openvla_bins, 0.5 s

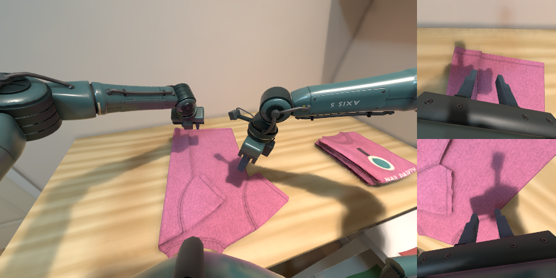R 109 74 465, -16 70 69, 50 -55 67, 33. L -70 -52 622, 1 31 95, 100 -1 -1, 40. Base. Camera 1203, 0 -78 -63

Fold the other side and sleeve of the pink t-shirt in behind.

155 85 160 139 160 171 77 116 157 66 119 149 144 93 128 128 128
